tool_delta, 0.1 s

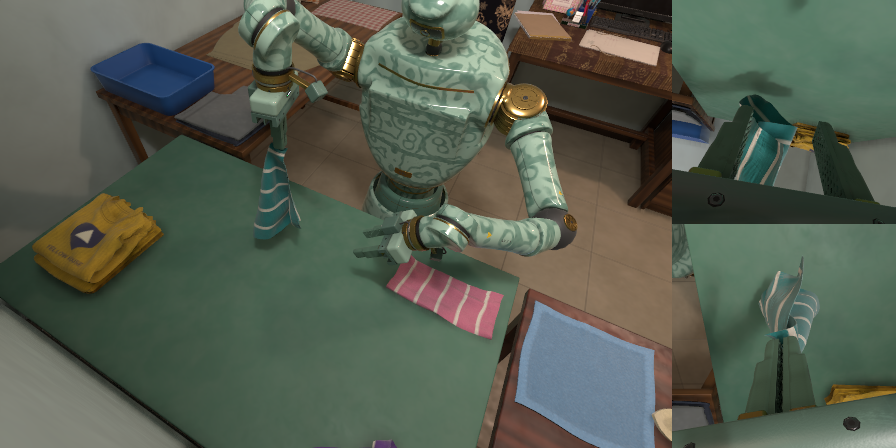R -94 444 579, -1 100 0, -28 0 -96, 2. L 86 645 486, -70 65 31, -40 0 -91, 50. Base. Camera 1541, 3 77 64, 100 -3 0

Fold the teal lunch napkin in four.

R500500500500500500504 B500500500
